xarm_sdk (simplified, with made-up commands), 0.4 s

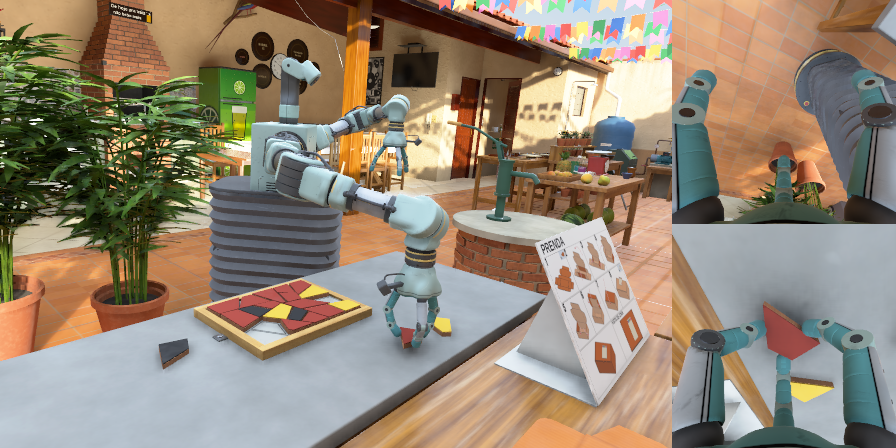R 406 -668 29, 0 0 -100, -16 99 0, 43, tips 0 -29 146, 26 15 146, -26 14 146. L 391 279 253, 0 0 -100, 26 -97 0, 142, tips 0 82 147, 71 -41 147, -71 -41 147. Base. Camera 287 -1550 454, -5 97 -23, 100 7 6
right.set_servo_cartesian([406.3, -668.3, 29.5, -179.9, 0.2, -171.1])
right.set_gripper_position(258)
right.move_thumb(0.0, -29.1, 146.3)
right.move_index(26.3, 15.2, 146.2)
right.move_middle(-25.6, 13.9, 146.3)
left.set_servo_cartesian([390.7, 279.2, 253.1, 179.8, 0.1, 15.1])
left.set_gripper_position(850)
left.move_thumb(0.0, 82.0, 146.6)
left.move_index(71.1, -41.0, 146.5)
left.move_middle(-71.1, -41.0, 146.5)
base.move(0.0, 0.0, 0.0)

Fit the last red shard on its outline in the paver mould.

right.set_servo_cartesian([315.2, -668.1, 65.3, -181.5, 3.9, -146.7])
right.set_gripper_position(168)
right.move_thumb(0.0, -24.8, 145.0)
right.move_index(19.2, 11.5, 143.7)
right.move_middle(-18.6, 12.0, 144.3)
left.set_servo_cartesian([390.4, 279.2, 253.2, 179.7, 0.0, 15.1])
